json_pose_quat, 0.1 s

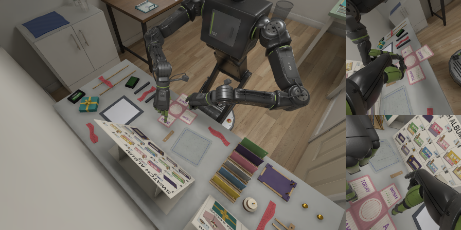R 560 33 105, -11 -8 -99, 79 60 -14, 72, tips 15 -12 123, 15 105 124, 6 44 75, -10 40 66, -22 39 59. L 448 134 114, 3 -5 -100, -20 98 -6, 0, tips 33 -78 95, 29 -110 122, 5 -40 64, -10 -37 58, -22 -38 54. Base. Camera 888 420 838, -38 -39 -84, -70 72 -3
{"right": {"position": [0.560, 0.033, 0.105], "rotation": [0.032, -0.444, -0.894, 0.061], "gripper": 0.072, "thumb": [0.015, -0.012, 0.123], "index": [0.015, 0.105, 0.124], "middle": [0.006, 0.044, 0.075], "ring": [-0.010, 0.040, 0.066], "little": [-0.022, 0.039, 0.059]}, "left": {"position": [0.448, 0.134, 0.114], "rotation": [0.010, -0.103, 0.994, -0.028], "gripper": 0.000, "thumb": [0.033, -0.078, 0.095], "index": [0.029, -0.110, 0.122], "middle": [0.005, -0.040, 0.064], "ring": [-0.010, -0.037, 0.058], "little": [-0.022, -0.038, 0.054]}, "base": [0.000, 0.000, 0.000]}

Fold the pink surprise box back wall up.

{"right": {"position": [0.561, 0.033, 0.103], "gripper": 0.055, "thumb": [0.015, 0.000, 0.125], "index": [0.015, 0.093, 0.125], "middle": [0.006, 0.043, 0.075]}, "left": {"position": [0.449, 0.134, 0.111], "little": [-0.021, -0.037, 0.055]}}
